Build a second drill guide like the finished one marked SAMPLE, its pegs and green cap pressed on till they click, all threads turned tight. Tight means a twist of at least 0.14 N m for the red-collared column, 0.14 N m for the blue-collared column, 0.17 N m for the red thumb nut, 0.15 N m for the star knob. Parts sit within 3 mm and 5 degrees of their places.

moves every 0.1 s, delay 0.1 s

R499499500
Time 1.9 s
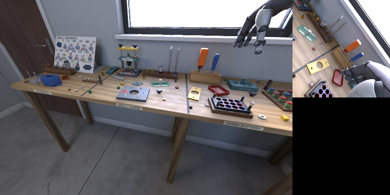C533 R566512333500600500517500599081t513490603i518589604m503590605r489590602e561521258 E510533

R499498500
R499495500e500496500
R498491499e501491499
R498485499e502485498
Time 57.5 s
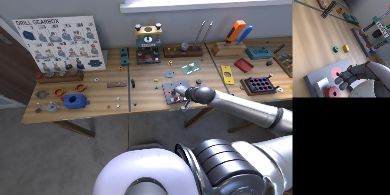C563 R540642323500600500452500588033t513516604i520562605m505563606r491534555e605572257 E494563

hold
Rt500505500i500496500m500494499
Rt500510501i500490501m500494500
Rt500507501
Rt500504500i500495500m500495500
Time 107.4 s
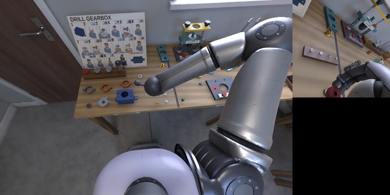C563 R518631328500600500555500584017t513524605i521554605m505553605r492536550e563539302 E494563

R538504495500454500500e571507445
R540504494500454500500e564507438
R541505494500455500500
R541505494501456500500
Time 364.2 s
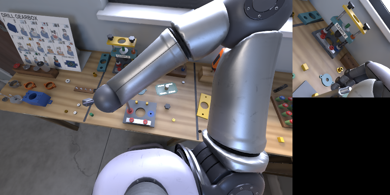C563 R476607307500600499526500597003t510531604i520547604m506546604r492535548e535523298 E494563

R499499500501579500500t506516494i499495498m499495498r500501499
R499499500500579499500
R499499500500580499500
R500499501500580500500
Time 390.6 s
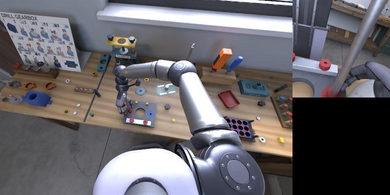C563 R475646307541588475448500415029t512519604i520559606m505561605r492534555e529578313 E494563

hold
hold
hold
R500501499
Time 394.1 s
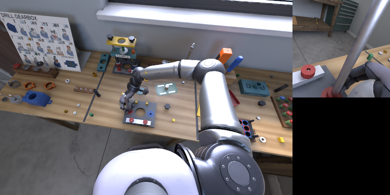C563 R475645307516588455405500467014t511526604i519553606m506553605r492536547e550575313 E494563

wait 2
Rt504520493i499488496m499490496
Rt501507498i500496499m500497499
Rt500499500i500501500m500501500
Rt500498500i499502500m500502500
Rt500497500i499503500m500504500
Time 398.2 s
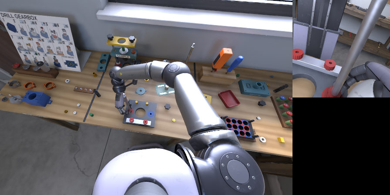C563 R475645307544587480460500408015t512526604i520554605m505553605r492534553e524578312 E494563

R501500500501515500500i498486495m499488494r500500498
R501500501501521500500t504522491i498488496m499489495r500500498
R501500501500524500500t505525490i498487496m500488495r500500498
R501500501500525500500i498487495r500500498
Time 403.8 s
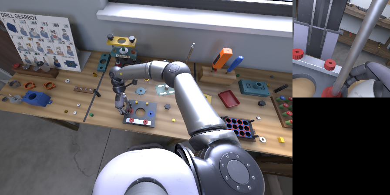C563 R475645307544588481460500408019t512523604i520555605m506554605r492534555e524578312 E494563

Rt501499500m500500501
Rt501509498i499495499m500495499r500500499
Rt502520493i498489497m499491496r500500497
Rt503526489i498486495m499487494
R500500500500504500500t503524490
R500500501500512500500t504524490i498486495m499487494r500500498
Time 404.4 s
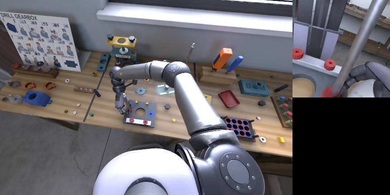C563 R475645307544588481460500408014t512526603i520554605m505553605r492534553e524578312 E494563

R501500501500519500500r500500498
R501500502500523500500t504524490r500500498
R501500502500525500500r500500498
R501500501501525500500
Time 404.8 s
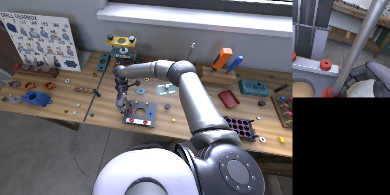C563 R475645307540588472443500418014t511526604i520553605m505553605r492534551e529578313 E494563

R501500501501526500500r500500498
R501501501500526500500
R501500501500522500500
Rt505524490r500501498
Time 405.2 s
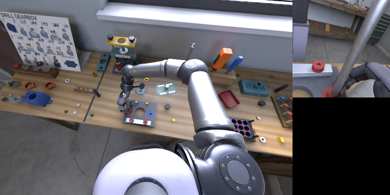C563 R475645307530588463423500436014t511526604i520553605m505553605r492534549e538577314 E494563

R500500500500507499500
hold
hold
Rr500501499
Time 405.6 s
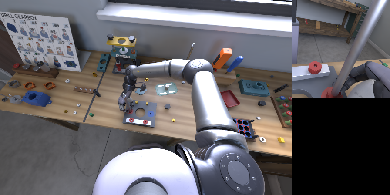C563 R475645307528588460418500443014t511526604i520553605m505553605r492535547e542576313 E494563

hold
R499501500500505500500
R500501500500513500500
R501500501500520500500
R501500501500524500500
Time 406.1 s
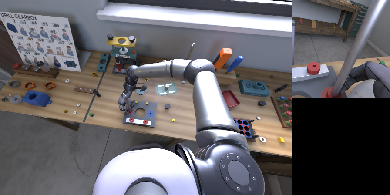C563 R475645307525588458414500449014t511526604i520553605m505553605r492536546e543576313 E494563

R501500500500521500500
R500500500500514500500
hold
hold
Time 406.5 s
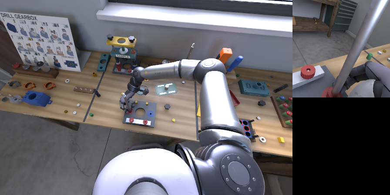C563 R475645307516588454406500467014t510526604i520553605m505553605r492536546e550575313 E494563

Rt507524490m499486494
hold
hold
Rt504513496i499493498m500493497
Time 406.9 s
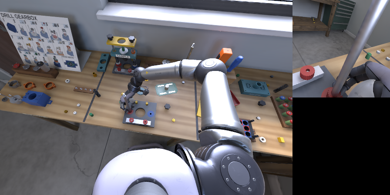C563 R475645307515588454405500469014t510526604i520553605m504552605r492536546e551575312 E494563

Rt499500500i500501500m501501500
Rt500499500i500502500m501502500
Rt500498500i500503500m501504500
Rt500497500i500503500m500505501
Rt500497500i500503500m500505501
Rt500497500m500505501
hold
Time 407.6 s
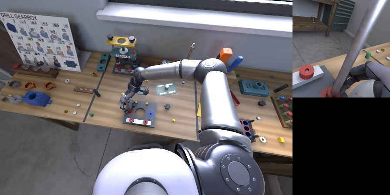C563 R475645307515588454405500469021t510522604i520557605m505555604r492536546e551575312 E494563

Rm500504501
Rm500504501
R499500499501496500500
R498501499501489500500
R498501499500481500500
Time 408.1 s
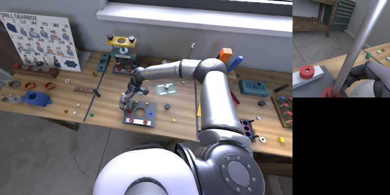C563 R475645307515588455405500468025t510521604i520558605m505559605r492536546e551575312 E494563

R497501498500477499500m499502501
R497501498500475499500m499502501
R498501497500475499500
R498501497500474500500
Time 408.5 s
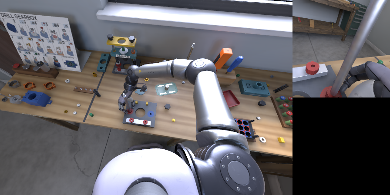C563 R475645307526588460416500446025t510520604i520558605m504558604r492536546e544576313 E494563

R498501497500474500500
R498501497500474500500
R499501497500474499500
R499501497500474499500m500504502
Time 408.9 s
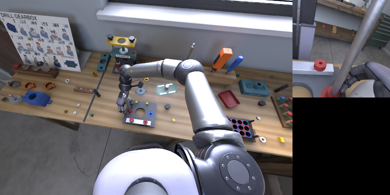C563 R475645307536588468434500425025t510520604i520558605m504558604r492536546e535577313 E494563

R499501497500473499500
R499501497500477500500m501504502
hold
hold
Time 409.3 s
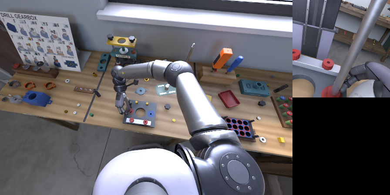C563 R475645307543588479456500410025t510520604i520558605m505558605r492536546e526578313 E494563

R501501499500497499500
hold
hold
R500501499
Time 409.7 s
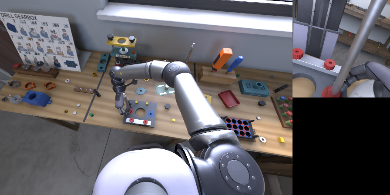C563 R475645307544588480460500408026t510520604i520558605m505559605r492536546e524578312 E494563

Rt502504501i499495500m500496501r500498509
Rm500496500
Ri500495500m500495500
Rt501505500i500501500m500494500
Rt501501500i500501500
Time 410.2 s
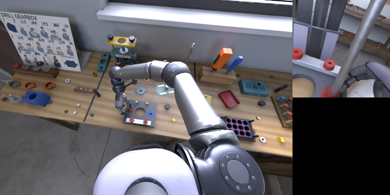C563 R475645307544588480460500408019t512524605i520555606m505556605r492534555e524578312 E494563

Rt501506498i499496499m500499499
Rt502517494i499490497m499495497r500500498
Rt503526489i498486495m499490494
R501500500500504500500t504527489i498485495m499488495r500500497
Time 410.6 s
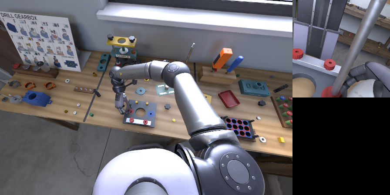C563 R475645307544587481460500408015t512526604i520555605m505554604r492534554e523578312 E494563

R501500500500512500500t504525489
R501500501500519500500r500500498
R501500501501523500500t505525489r500500498
R501501501501525500500r500500498
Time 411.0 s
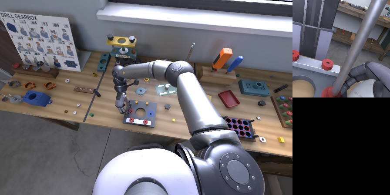C563 R475645307542587475449500414014t510528604i520554605m505553605r492534552e526578313 E494563

R501501501500526500500
R500501501500526500500t508524490r500500498
R500501501500526500500
R500501501500522500500
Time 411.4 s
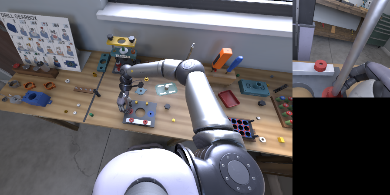C563 R475645307533588465428500431013t507529603i521554605m505554605r492534550e535577314 E494563

R500501500500515500500t511523490i497485494m500487494r500501498
hold
hold
hold
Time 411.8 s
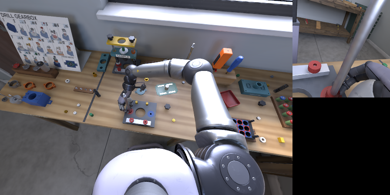C563 R475645307527588461418500443011t508529603i521554605m505553605r492535547e541576313 E494563

Rt512522490i497484494r500501499
hold
R500500498500505500500e508503499
R501500498500513500500
R502500498500520500500
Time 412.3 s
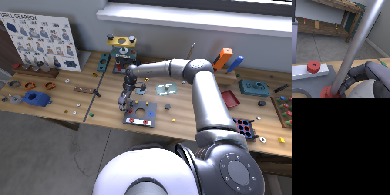C563 R475645307526588460416500445011t508529603i522554605m506552605r492536546e542576313 E494563

R502500498500524500500t513523490
R501500498499522500500
hold
Rt514523490i495483493
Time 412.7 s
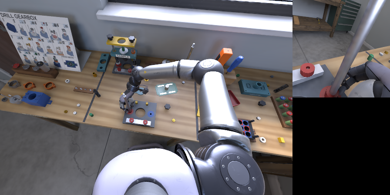C563 R475645308516588455406500466010t509529603i522554605m505551604r492536546e549576312 E494563

hold
R500500496500501499500
Rt514523490i498484494m499492496
hold
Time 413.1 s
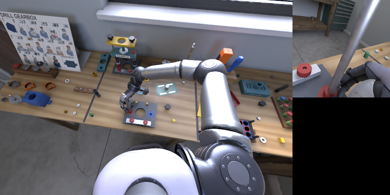C563 R475645308515588455405500470007t511530603i519553605m505546602r492536546e551575311 E494563

hold
Rt506511496i498491497m500501500
Rt499500500i499500500
Rt500499500i499501500m500503501
Rt501498500i500502500m500504501
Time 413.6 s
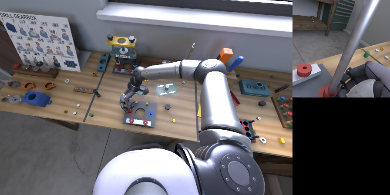C563 R475645308515588455405500470007t510529603i519555605m504543600r492536546e551575311 E494563

Rt502497500i500503500m501505501
Rt502493500i500505500m501511503r500499502
Rt503492501i500505500m501516506r500499504
Ri501502500m501519507r500499504
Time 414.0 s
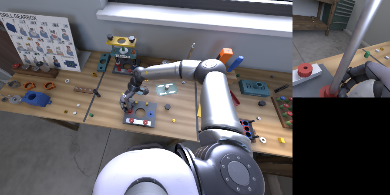C563 R475646307515588455405500470013t511525603i519558605m505544599r492536547e551575311 E494563

Rt501497501i501499500m501522508r500499505
Rm501510503r500499505
R500500499500496500500m500504501
R499501500500489500500m500500501r500500503
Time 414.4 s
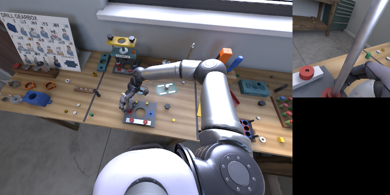C563 R475645307515588454405500469029t512519604i520559605m506562606r492534553e551575312 E494563

R498501499500481500500
R497501498500477500500m500499501
R498501498500475500500m499498500
R498501498500474499500
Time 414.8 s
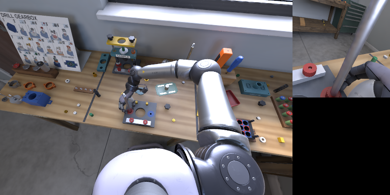C563 R475645307521588457411500455028t512519604i520559605m506561606r492534556e546576313 E494563

R498501498500474499500
R498501497500474499500m500499501
R499501497500474499500m500500501
R499501497500474500500
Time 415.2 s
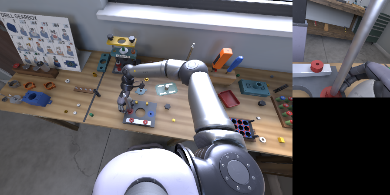C563 R475645307533588465426500432027t512519604i520559605m505559605r492534556e537577313 E494563

R499501497500474500500
R499501497500473500500
R499501497500477499500
R500501498500485499500m500503501
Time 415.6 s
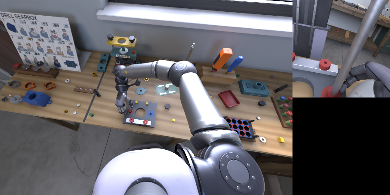C563 R475645307541588475448500414026t512519604i520559605m505558605r492534556e528578313 E494563

hold
Rm500504501
hold
Rm500504502
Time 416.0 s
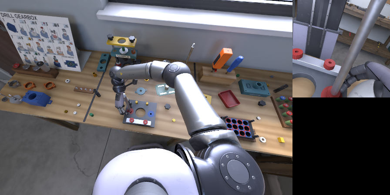C563 R475645307544588480459500409026t512519604i520559605m505558605r492534556e524578312 E494563

hold
Rt500505500i500495500m500497501
Rm500496500
Rt500505500i500495500m500495500
Rt500504500i500499500m500495500
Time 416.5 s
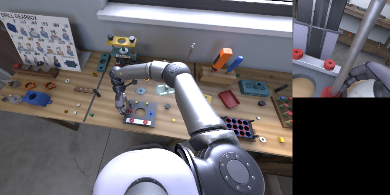C563 R475645307544588480460500408020t512523604i520556606m505556605r492534556e524578312 E494563

Rt500504500m500495500
Rt501506499i499495499m500499500
Rt502516494i498490497m500495497r500500498
Rt503525489i498485495m499490495
R500501500500504500500t503526488i498485494m499489494r500500497
R500500500500511500500i498484494m499487495
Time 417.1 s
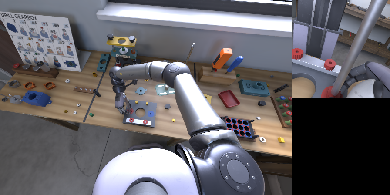C563 R475645307544588480460500408015t512527604i520554605m505554604r492534554e524578312 E494563

R500500501500519500500r500500498
R501500501500523500500t504525489r500500498
R501500501501525500500r500500498
R500500501501526500500
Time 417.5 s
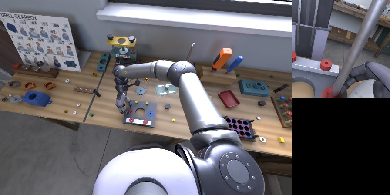C563 R475645307540588473444500417014t510527603i520554605m505554605r492534551e528578313 E494563

R500501501500526500500t508524490i497485495m499486494r500500498
R500501502500527500500
R500501501500522500500
R500501501500515500500t511524490i497485494r500501498
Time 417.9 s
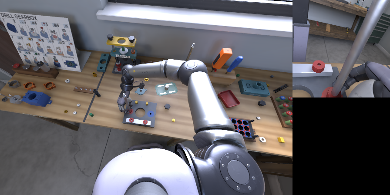C563 R475645307531588463423500436012t507528603i521553606m505553605r492534549e537577314 E494563

hold
hold
Rt512524490i497484494r500501499
hold
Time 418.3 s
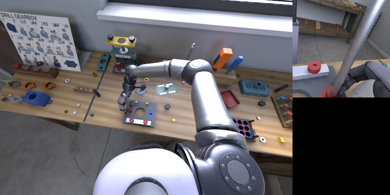C563 R475645307527588460418500443012t508528603i521553606m505552605r492535547e542577313 E494563

hold
R501501499500509500500
R501501499500517500500t513524490
R502501499500523500500
R502501499500524500500
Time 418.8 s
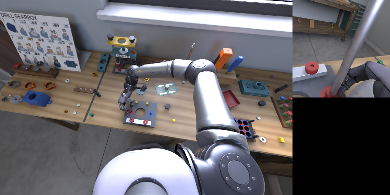C563 R475645307523588458413500452011t509529603i521553606m505551605r492536547e544576313 E494563

R502500497500518500500t513523490i496483493m500490495
hold
R501500495499505499500i497482493m500495497
R501500494
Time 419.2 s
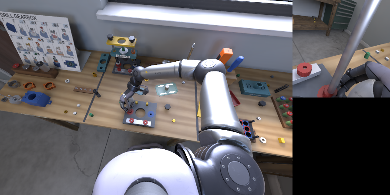C563 R475645308515588455405500469007t511530603i518553605m505547603r492536547e551575311 E494563

hold
hold
Rt509515494i498487495
Rt503505499i499495499
Rt500499500i500501500m500501500
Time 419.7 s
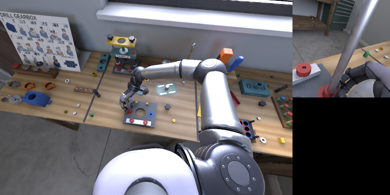C563 R475646308515588455405500470005t511531603i520554605m505543600r492536547e551575311 E494563

Rt500498500i500502500m500503500
Rt501497500i500503500m500504501
Rt502497500i500504500m500506502
Rt503493501i500505500m501514505r500499504
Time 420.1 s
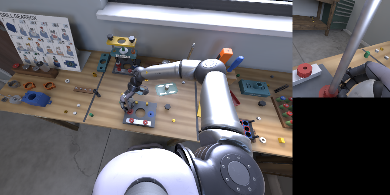C563 R475646308515588454405500470009t509527603i519556606m505543599r492536547e551575312 E494563

Rt503492501i500502499m501518506
Rt502494501m501522508r500500505
Ri500499500m501523508r500499505
R499499498500499500500m500509503
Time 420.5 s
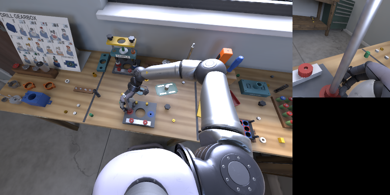C563 R475646307515588454405500470025t512520604i519559605m505556604r492535551e551575312 E494563

R499501499500493500500r500499503
R499501499500486500500m500502501
R498501499500481500500m500501501
R498501498500478500500
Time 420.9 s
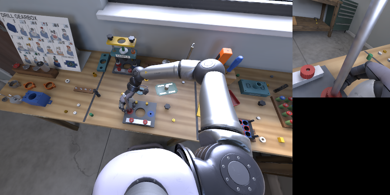C563 R475645307517588455407500464029t513519604i519559606m506563606r492534555e549575312 E494563

R498501497500477499500m500500501
R498501497500477499500m500500501
R498501497500477499500m500500501
R498501498500478500500m500500501
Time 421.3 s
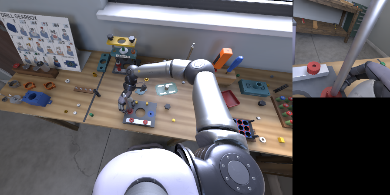C563 R475645307527588460418500443029t513519604i519559606m506561606r492534555e542577313 E494563

R499501498500484500500
Rm500500501
hold
Rm499501500
